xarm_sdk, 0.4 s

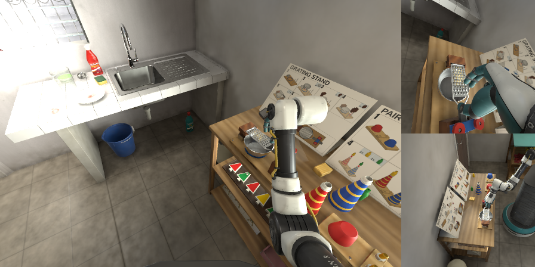R 562 -275 185, 0 0 -100, 100 -2 0, 43, tips 15 18 124, 24 76 125, 6 76 125, -10 40 66, -21 39 60. Base. Head -1 43. Camera 91 -5 657, 71 -1 -70, -1 -100 0
arm.set_servo_cartesian([561.9, -275.0, 184.7, -180.0, 0.1, 89.0])
arm.set_gripper_position(384)
arm.move_thumb(14.6, 17.7, 124.5)
arm.move_index(23.5, 76.0, 125.4)
arm.move_middle(6.2, 76.0, 125.2)
arm.move_ring(-9.6, 40.3, 66.3)
arm.move_little(-21.2, 38.8, 59.6)
base.move(0.0, 0.0, 0.0)
head.move(-0.6, 42.5)

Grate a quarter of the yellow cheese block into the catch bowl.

arm.set_servo_cartesian([557.3, -297.2, 185.5, -180.0, -0.2, 90.7])
arm.set_gripper_position(461)
arm.move_thumb(14.6, 11.2, 124.5)
arm.move_index(23.5, 82.5, 125.4)
arm.move_middle(6.3, 82.5, 125.2)
arm.move_ring(-9.7, 40.3, 66.3)
arm.move_little(-21.0, 38.7, 59.6)
